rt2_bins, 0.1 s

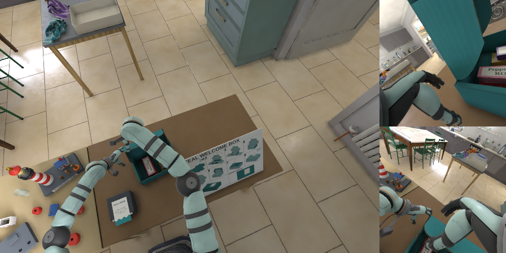R 678 -48 1065, -30 30 -91, 95 15 -26, 63, tips 13 1 104, 17 77 105, 3 77 105. L 712 25 840, 0 -31 -95, -89 44 -15, 70, tips 13 2 105, 18 -80 105, 3 -81 105. Base. Camera 263 -248 1878, 44 -12 -89, -32 -95 -4

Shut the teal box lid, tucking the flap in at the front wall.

0 134 129 126 128 128 128 55 128 128 128 128 128 128 128 128 128 123 126 131 126 129 133 35 128 128 128 128 128 128 128 128 128 128 128 128
